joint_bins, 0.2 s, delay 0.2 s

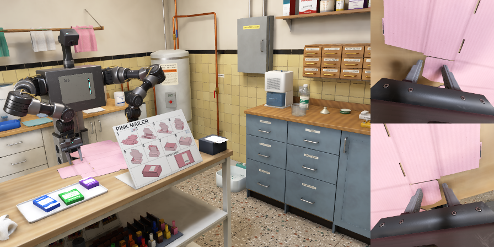R joints 88 28 -116 130 -65 -24 19, 385 -180 16, 10 8 -99, -20 -97 -10, 50. L joints 96 24 -125 114 -51 -11 -16, 455 158 16, 7 -11 -99, -20 -97 10, 50. Torso joints 781. Base. Camera 1968 -767 643, -72 64 -28, 68 73 -5

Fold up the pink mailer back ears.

130 123 129 129 126 130 134 117 129 124 130 130 126 128 134 115 128 128 128 128
